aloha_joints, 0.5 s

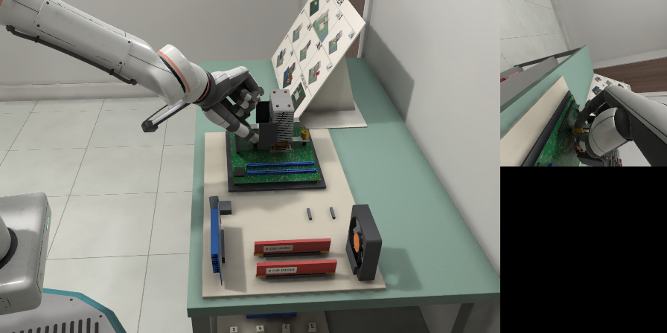R joints 2 2 120 63 39 -159, 657 95 66, 64 -10 -76, 21 98 4, 0, tips 21 48 176, 34 75 176, 9 62 97, -14 57 86, -30 57 78. Torso joints 298. Base. Camera 427 -814 644, 19 79 -58, 97 -24 0
[0.033, 0.040, 2.095, 1.100, 0.678, -2.776, 0.00, 0.021, 0.048, 0.176, 0.034, 0.075, 0.176, 0.009, 0.062, 0.097, -0.014, 0.057, 0.086, -0.030, 0.057, 0.078, 0.298, 0.000, 0.000, 0.000]

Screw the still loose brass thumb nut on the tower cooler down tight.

[-0.097, -0.021, 2.185, 1.412, 0.291, -2.710, 0.00, 0.027, 0.081, 0.163, 0.028, 0.054, 0.166, 0.009, 0.063, 0.090, -0.014, 0.060, 0.080, -0.030, 0.059, 0.073, 0.298, 0.000, 0.000, 0.000]
